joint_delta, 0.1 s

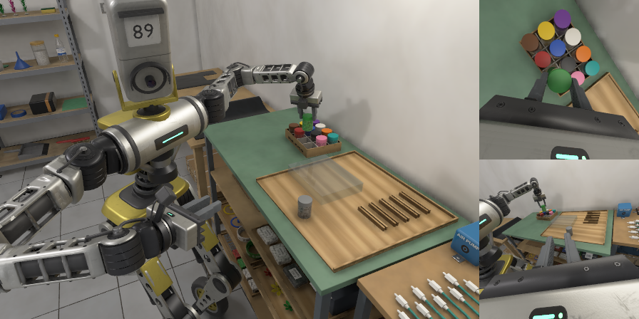R joints 70 76 -66 117 -20 53 -74, 370 -134 268, 0 99 -17, 100 0 0, 21. L joints 89 117 -80 112 -106 99 91, 204 610 151, -5 34 -94, 99 15 0, 43. Torso joints 343. Base. Camera 777 -518 705, -55 66 -51, 79 62 -5

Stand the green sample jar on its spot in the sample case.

L493516479509497482524495 B500500500
